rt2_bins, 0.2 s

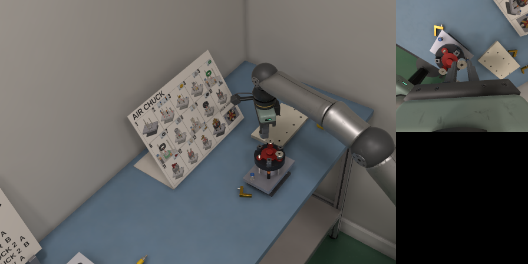R 666 140 191, 3 -1 -100, 90 -43 3, 23. Base. Camera -197 790 1256, 64 -31 -70, -51 -85 -9

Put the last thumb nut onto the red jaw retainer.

0 123 135 131 125 128 178 226 128 128 128
